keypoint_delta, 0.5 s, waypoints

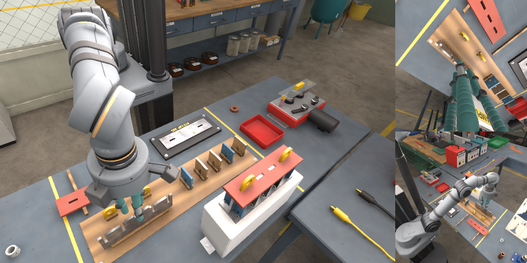R -116 495 238, 0 100 1, -61 -1 79, 30. Base. Camera 595, 4 71 71, 100 -6 0

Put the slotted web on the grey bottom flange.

R502539501499499499500499499 B500500500
